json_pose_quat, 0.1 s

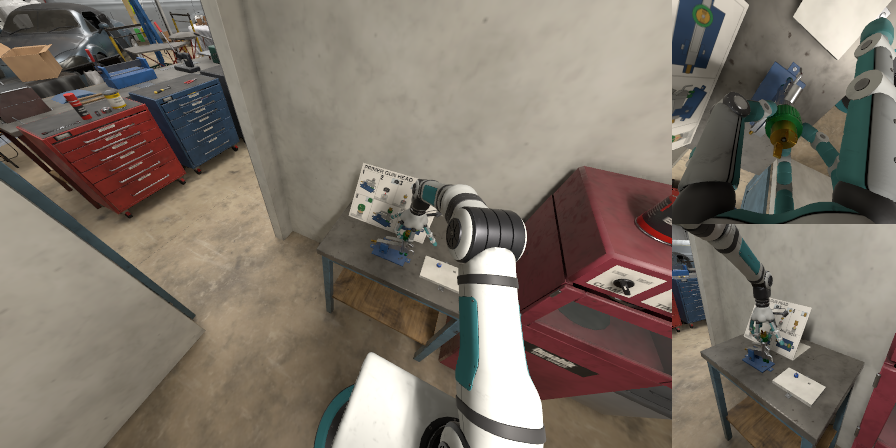R 697 233 171, 0 0 -100, -95 32 0, 39, tips 0 -27 146, 106 -35 136, 16 22 147, -16 23 146, -107 -35 134. Base. Camera 14 225 922, 59 31 -74, 46 -89 0
{"arm": {"position": [0.697, 0.233, 0.171], "rotation": [0.001, 0.584, -0.812, 0.001], "gripper": 0.039, "thumb": [0.000, -0.027, 0.146], "index": [0.106, -0.035, 0.136], "middle": [0.016, 0.022, 0.147], "ring": [-0.016, 0.023, 0.146], "little": [-0.107, -0.035, 0.134]}, "base": [0.000, 0.000, 0.000]}

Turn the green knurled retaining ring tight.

{"arm": {"position": [0.696, 0.233, 0.171], "rotation": [0.001, 0.382, -0.924, 0.001], "gripper": 0.023, "thumb": [0.000, -0.014, 0.140], "index": [0.102, -0.033, 0.139], "middle": [0.008, 0.011, 0.141], "ring": [-0.011, 0.014, 0.142], "little": [-0.101, -0.033, 0.139]}}
